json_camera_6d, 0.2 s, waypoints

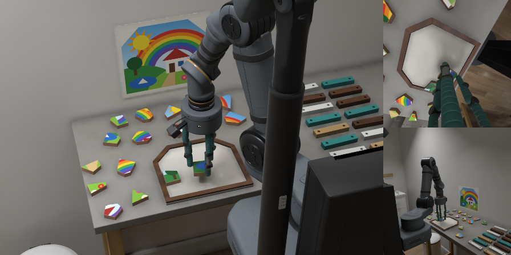R 29 92 1604, 3 76 65, 99 7 -12, 51. Base. Camera 1947, -2 -76 -64
{"arm": {"position": [0.029, 0.092, 1.604], "rotation": [0.141, -0.644, 0.752, 0.990, 0.071, -0.125], "gripper": 0.051}, "base": [0.000, 0.000, 0.000]}

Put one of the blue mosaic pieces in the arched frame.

{"arm": {"position": [-0.015, 0.116, 1.586], "rotation": [0.011, -0.643, 0.765, 1.000, -0.009, -0.022], "gripper": 0.042}, "base": [0.000, 0.000, 0.000]}
